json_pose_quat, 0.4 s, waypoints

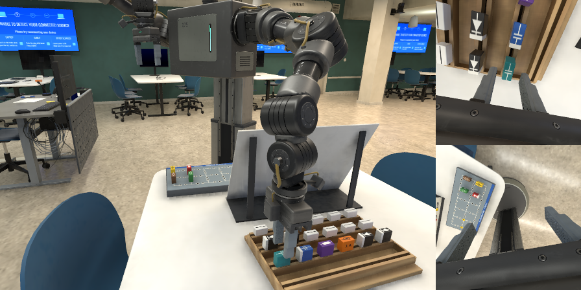R 300 -99 455, 0 0 -100, 0 -100 0, 110. L 482 606 86, 0 0 -100, 54 84 0, 36. Base. Camera 936 812 479, -71 -62 -32, -66 75 0
{"right": {"position": [0.300, -0.099, 0.455], "rotation": [0.000, -1.000, 0.001, 0.001], "gripper": 0.110}, "left": {"position": [0.482, 0.606, 0.086], "rotation": [0.002, 0.283, 0.959, -0.001], "gripper": 0.036}, "base": [0.000, 0.000, 0.000]}

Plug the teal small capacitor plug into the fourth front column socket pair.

{"left": {"position": [0.481, 0.607, 0.051], "rotation": [0.002, 0.285, 0.959, 0.001]}, "base": [0.000, 0.000, -0.001]}
